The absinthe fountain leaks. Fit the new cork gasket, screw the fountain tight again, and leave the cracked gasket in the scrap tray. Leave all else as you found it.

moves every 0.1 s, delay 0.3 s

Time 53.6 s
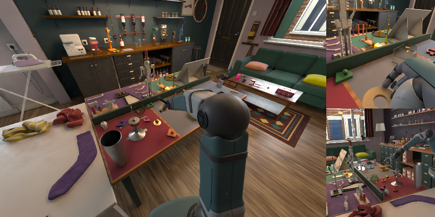C538 R495626410448582525541498591032t516515611i515579612m506545564e530542296

R461469476499491500500
R461469476500491500500
R460469475500491501500
R460469475500491501500
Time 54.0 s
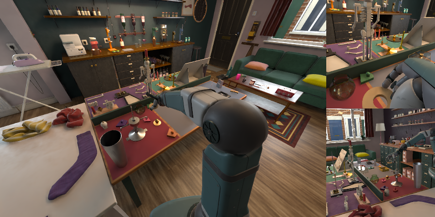C538 R479613399445582518530499595032t516515611i515579612m506545564e530539285

R461470476500491501500
R464474478500492501500
R468482480500493500500
R475496484500494500500
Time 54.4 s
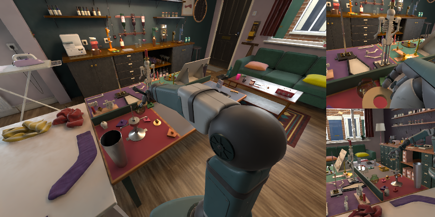C538 R464600389443581512518498598032t516515611i515579612m506545564e530537278

R483513490
R491529495500498501500
R496539498
R498543499
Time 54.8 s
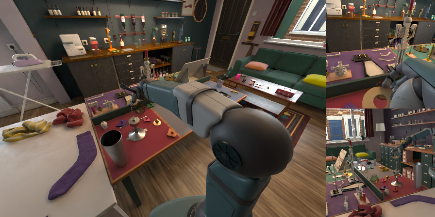C538 R452595382442581507509498600032t516515611i515579612m506545564e529537276

R500544499
R500538500
R500529500
R501518500
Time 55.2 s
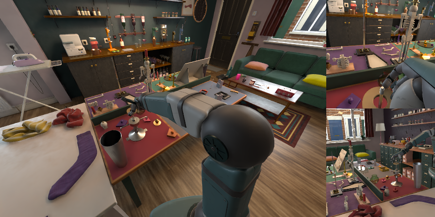C538 R450609381442581506508498600032t516515611i515579612m506545564e527538279

R501507500
hold
hold
R500501500498500499500t501519495i503481494m500500499
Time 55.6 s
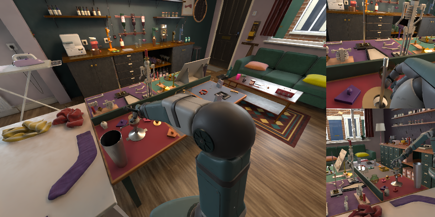C538 R450622381442581506508498600032t516515611i515579612m506545564e524539284

R501502499497500498500t501520495i503480494
R501503499
R500504500499500499500i503480493
R500505500
R500505500
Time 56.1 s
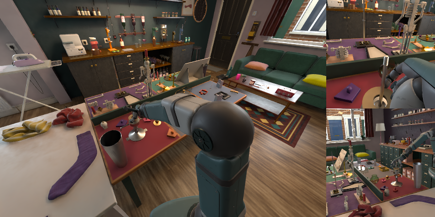C538 R450622381442582505508500600032t516515611i516579612m506545563e524539284

R500506500
R500508500
R500509500
R500511500
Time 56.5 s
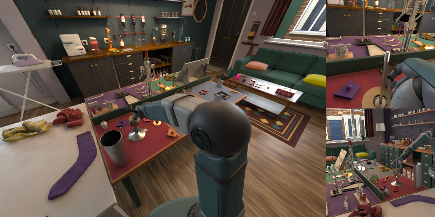C538 R451624381443582503508501600032t517515611i516579612m506545563e523540285

R500511500
R500511500
R500508499
R500507499
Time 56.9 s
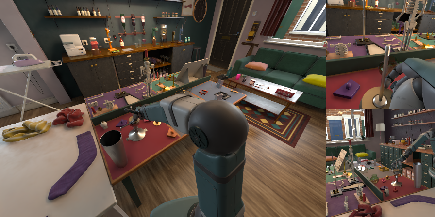C538 R450626381443582504508501600032t517515611i516579611m506545563e522540286

hold
hold
R500502499t498517495i501484496
R500499499t499512497i501489498
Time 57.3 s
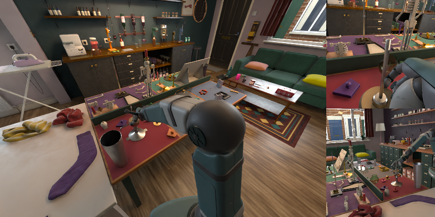C538 R451628381443582504508500600033t518514611i516579611m506545563e522540287

Rt500504499i500496499
R500499499t501499502i501501502
Rt500497505i500503505
Rt500497506i500503506
Rt501497504
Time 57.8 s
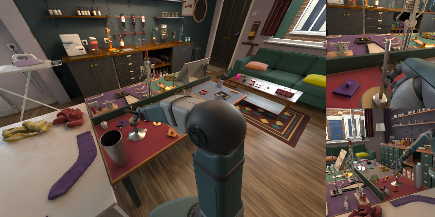C538 R451627381443582504508501600033t517514611i516579611m506545563e522540286

Rt501498502i500501502
hold
R499500500i500500501
R499495500
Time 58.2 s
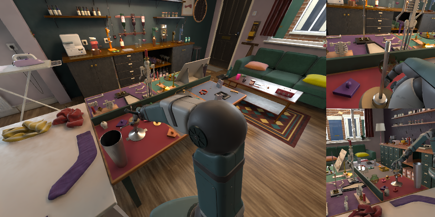C538 R451627381443582504508501600037t517511617i516582617m506545563e522540286

R500489500
R500481500t499500500m500499502
R500477500t498499500i499501500m500499506
R500483500t498499500i499502500m500498507
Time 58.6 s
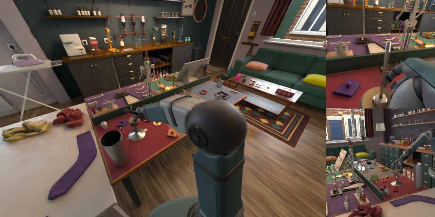C538 R451626380443582503508501600039t518510617i516583618m506545563e523540286

Rt498499500m500499507
Rm500500506
Rt499499500
Ri500501500
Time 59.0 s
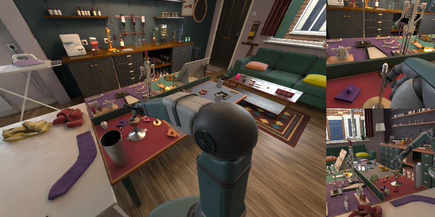C538 R451619381443582503508501600039t517510617i516584618m506543568e524539283

Rt500497501i500504502
Rt501491505i499510505
Rt501485506i500514506m500500501
Rt498484504i500515503
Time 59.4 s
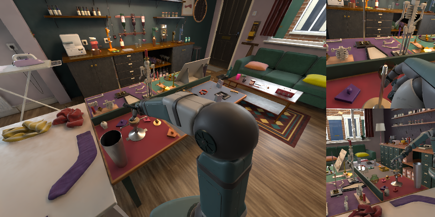C538 R451619381443582503508501600041t516509617i515585618m506543573e524539283

Rt499489501i501508501
Rt501495500i500505499
Rt500497500i500502500
hold
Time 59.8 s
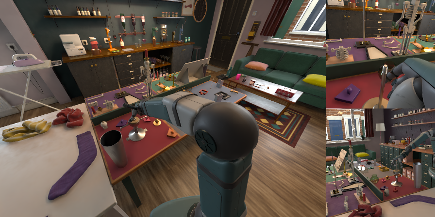C538 R451619381443582503508501600065t515492623i515602624m506543574e524539283

hold
R507494498500501500500
R515488498500502500500
R521484502500504501500
